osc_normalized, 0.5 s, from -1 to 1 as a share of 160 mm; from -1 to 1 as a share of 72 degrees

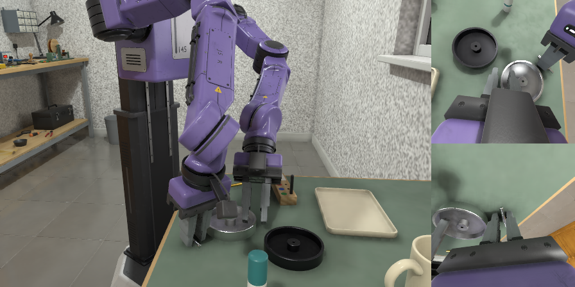R 464 -386 17, -25 6 -97, -23 -97 0, 18. L 527 -281 28, 33 -59 -73, -87 -50 1, 24. Camera 827 -760 357, -60 73 -31, 77 63 -1

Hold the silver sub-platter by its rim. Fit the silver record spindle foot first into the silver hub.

[0.001, -0.002, -0.001, 0.000, 0.000, 0.000, 1.00, 0.001, 0.000, -0.002, 0.000, 0.000, 0.000, 1.00]
